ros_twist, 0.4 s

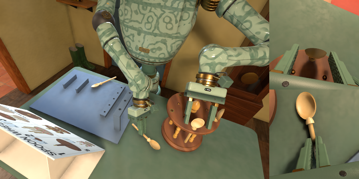R 499 150 18, 37 28 -89, 89 -39 25, 7. L 494 319 190, 67 12 -74, 18 -98 1, 58. Camera 833 224 581, -68 -25 -69, -41 91 6

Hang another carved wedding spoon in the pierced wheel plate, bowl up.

right_twist: {linear: {x: -0.006, y: 0.003, z: 0.033}, angular: {x: 0.00, y: 0.00, z: 0.00}}
right_gripper: {position: 0.000}
left_twist: {linear: {x: -0.027, y: -0.007, z: 0.034}, angular: {x: 0.00, y: 0.00, z: 0.00}}
left_gripper: {position: 0.058}
